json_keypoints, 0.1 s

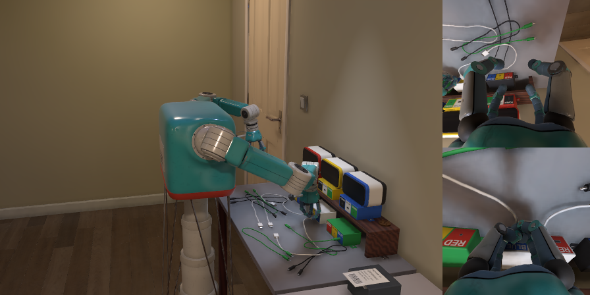R 485 -26 33, 3 2 -100, 60 80 4, 0, tips 0 15 103, -3 0 115, 0 20 122, -17 0 123. L 352 330 217, 15 -1 -99, -61 78 -10, 55, tips 0 34 123, 34 0 123, 0 -34 123, -34 0 123. Base. Camera -229 -1583 816, 20 94 -27, 98 -21 -1
{"right": {"points": [480.8, -27.8, 153.2, 478.8, -33.6, 32.9, 490.9, -17.6, 33.6], "thumb": [0.0, 15.2, 102.8], "index": [-2.6, 0.0, 114.6], "middle": [0.0, 20.1, 122.5], "ring": [-17.0, 0.0, 122.9]}, "left": {"points": [334.5, 331.9, 335.8, 329.2, 359.4, 213.3, 375.1, 301.0, 220.9], "thumb": [0.0, 34.2, 122.7], "index": [34.0, 0.0, 122.8], "middle": [0.0, -33.9, 123.4], "ring": [-34.2, 0.0, 123.4]}, "base": [0.0, 0.0, 0.000]}

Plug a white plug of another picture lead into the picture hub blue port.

{"right": {"points": [482.3, -28.0, 153.2, 480.8, -33.7, 32.9, 492.9, -17.8, 33.7], "thumb": [0.0, 14.2, 106.8], "index": [-28.6, 0.0, 86.6], "middle": [0.0, -22.2, 84.8], "ring": [25.0, 0.0, 82.9]}, "left": {"points": [334.9, 332.0, 335.6, 329.6, 359.3, 213.1, 375.3, 301.1, 220.8], "thumb": [0.0, 34.1, 122.7], "index": [34.5, 0.0, 122.8], "middle": [0.0, -34.4, 123.4], "ring": [-34.2, 0.0, 123.3]}}
